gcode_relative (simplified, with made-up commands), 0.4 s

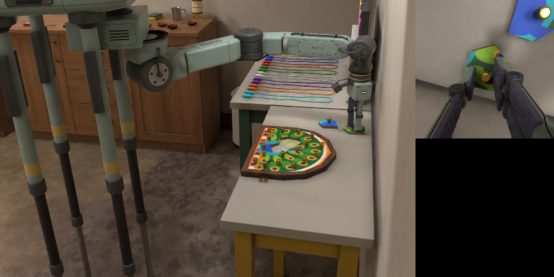R 869 44 31, 0 0 -100, -6 100 0, 24. Base. Camera 447 -1404 707, -4 90 -44, 100 2 -5

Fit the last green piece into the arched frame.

G91 G1 X0.4 Y0.0 Z-1.0 A0.0 B0.0 C0.0 S0.0
